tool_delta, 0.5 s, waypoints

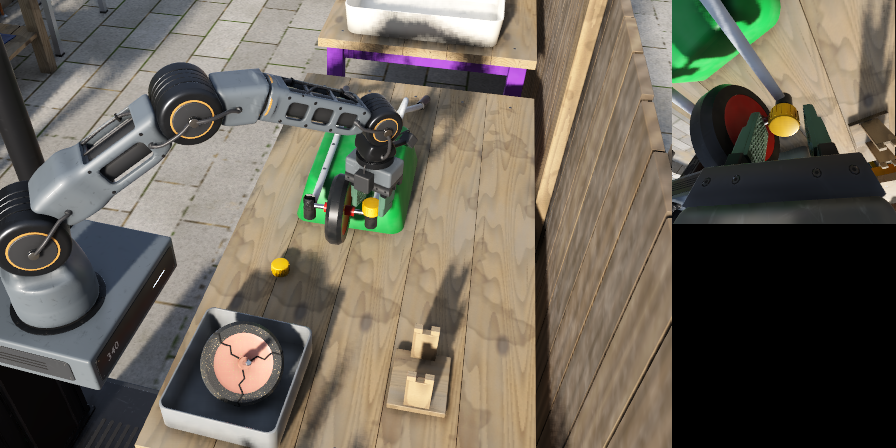R 77 867 1006, 0 100 0, 84 0 -54, 46. Camera 1026, 1 68 74, 100 -1 0

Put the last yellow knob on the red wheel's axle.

R466488423485515469506
